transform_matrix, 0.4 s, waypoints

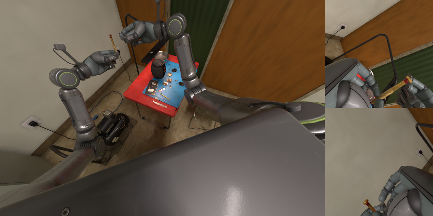R 655 -18 408, -13 97 -22, 98 9 -18, 11, tips 21 36 128, 21 77 130, 8 52 88, -12 48 78, -26 47 71. L 648 4 348, 4 -100 0, -95 -3 32, 0, tips 21 -43 127, 23 -65 129, 7 -54 74, -12 -51 67, -26 -50 60. Camera 119 -23 654, 49 -18 -85, -33 -94 0
right matrix: 0.152 0.980 -0.126 0.655 0.240 0.087 0.967 -0.018 0.959 -0.178 -0.222 0.408; gripper: 0.011; thumb: 0.021 0.036 0.128; index: 0.021 0.077 0.130; middle: 0.008 0.052 0.088; ring: -0.012 0.048 0.078; little: -0.026 0.047 0.071
left matrix: 0.319 -0.947 0.038 0.648 0.016 -0.034 -0.999 0.004 0.948 0.319 0.004 0.348; gripper: 0.000; thumb: 0.021 -0.043 0.127; index: 0.023 -0.065 0.129; middle: 0.007 -0.054 0.074; ring: -0.012 -0.051 0.067; little: -0.026 -0.050 0.060

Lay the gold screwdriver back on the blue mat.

right matrix: 0.347 0.934 -0.086 0.658 0.144 0.038 0.989 -0.007 0.927 -0.356 -0.121 0.405; index: 0.021 0.076 0.130; little: -0.025 0.047 0.070
left matrix: 0.355 -0.929 0.101 0.638 0.150 -0.050 -0.987 0.013 0.923 0.366 0.122 0.357; thumb: 0.023 -0.050 0.124; index: 0.023 -0.059 0.126; middle: 0.008 -0.053 0.075
